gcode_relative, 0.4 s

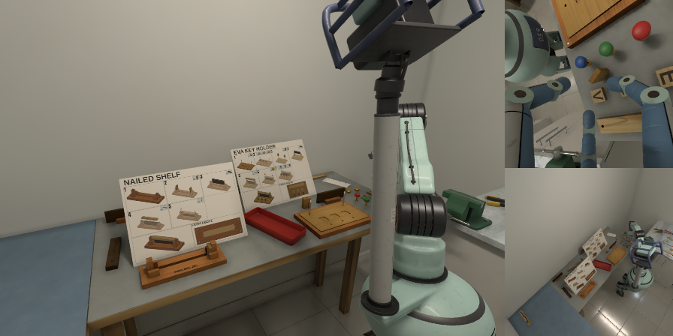R 325 -313 118, -31 49 -82, 44 -68 -58, 53, tips 0 -35 146, 30 17 147, -30 17 147. Base. Camera -441 738 634, 84 -41 -35, -44 -90 0

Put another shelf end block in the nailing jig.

G91 G1 X-13.4 Y23.2 Z-36.9 A0.1 B-0.4 C-0.8 S51.6
M100 (thumb) 0.0 0.0 1.0
M100 (index) 1.0 1.0 1.0
M100 (middle) 0.0 0.0 1.0
